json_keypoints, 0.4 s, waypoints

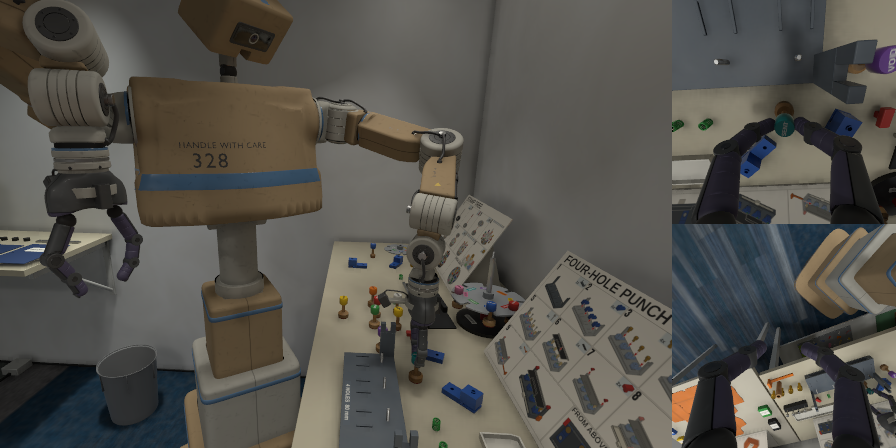R 345 -251 1089, 1 0 -100, -57 82 0, 40, tips 0 -29 146, 0 28 147. L 401 279 838, -1 0 -100, -86 51 1, 19, tips 0 19 145, 0 -17 146. Base. Camera 894 -168 1291, -86 44 -26, 45 89 1
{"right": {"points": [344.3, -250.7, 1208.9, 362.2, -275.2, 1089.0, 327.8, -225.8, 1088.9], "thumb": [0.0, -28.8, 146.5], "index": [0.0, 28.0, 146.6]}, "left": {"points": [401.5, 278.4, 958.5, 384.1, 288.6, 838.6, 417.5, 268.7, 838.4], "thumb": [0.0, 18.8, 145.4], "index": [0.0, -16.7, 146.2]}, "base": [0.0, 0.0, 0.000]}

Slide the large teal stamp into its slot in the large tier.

{"right": {"points": [344.2, -250.6, 1209.0, 362.1, -275.3, 1089.0, 327.6, -225.7, 1088.9], "index": [0.0, 28.4, 146.8]}, "left": {"points": [400.5, 279.6, 994.2, 391.0, 285.0, 874.1, 410.9, 273.2, 874.2], "thumb": [0.0, 5.5, 141.3], "index": [0.0, 0.6, 138.9]}, "base": [0.1, 0.0, 0.000]}
